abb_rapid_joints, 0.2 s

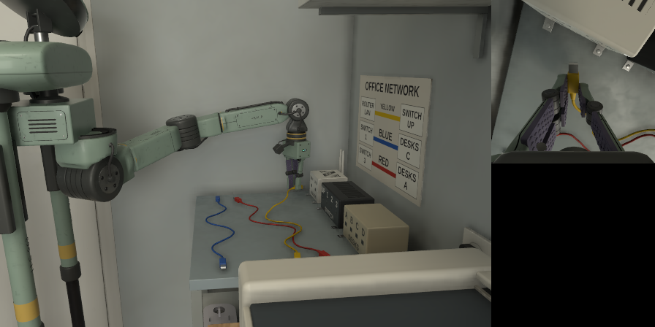R joints -60 98 84 63 -94 -99 -27, 793 297 64, 0 0 -100, 39 -92 0, 14. Torso joints 580. Base. Camera 471 -937 441, 12 96 -23, 99 -13 -2
MoveAbsJ [-59.7,97.8,84.0,63.4,-94.3,-98.9,-27.4], vmax, fine, tool0;
g_MoveTo 13.9;
Set_torso [580.1];
Set_base [0.0,0.0,0.0];

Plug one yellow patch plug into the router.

MoveAbsJ [-58.5,97.2,83.7,61.8,-93.3,-98.9,-17.0], vmax, fine, tool0;
g_MoveTo 0.0;
